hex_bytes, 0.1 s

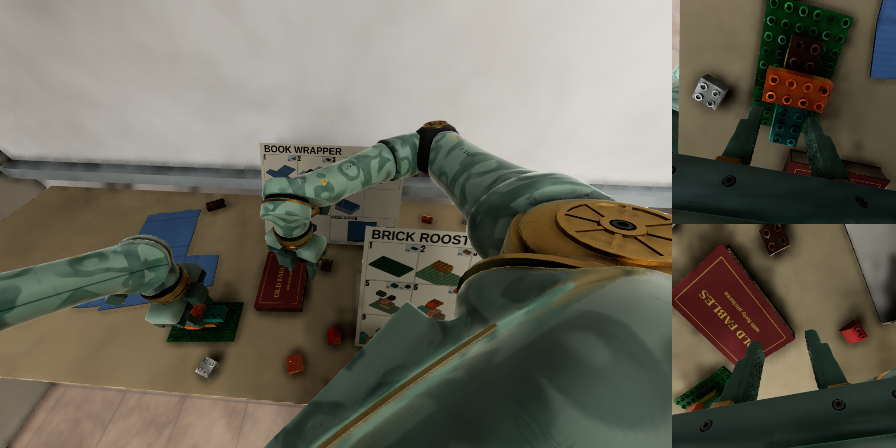R -77 454 261, 0 100 0, 92 0 -40, 42. L -300 507 184, 1 100 1, 0 -1 100, 42. Base. Head -41 49. Camera 593, 0 75 66, 100 0 0

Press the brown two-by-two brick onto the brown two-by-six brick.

85581282D8007FF6AA9D88A76EB7BF8008008009D8800800800800800
